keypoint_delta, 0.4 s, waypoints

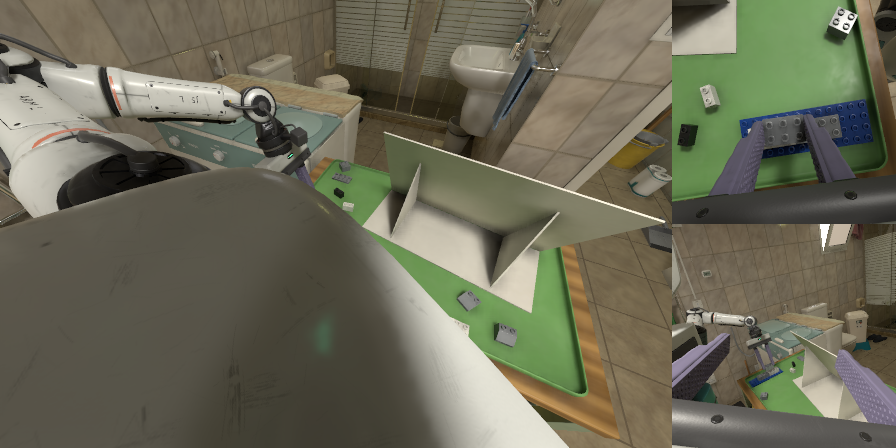R 420 50 -65, -54 7 84, 80 34 49, 128. L -70 424 406, 31 94 -16, -46 1 -89, 47. Base. Head 59 50. Camera 498, 0 77 64, 100 0 0

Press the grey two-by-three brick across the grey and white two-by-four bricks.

R500500501500500499500500499 L486511485505501509494501493
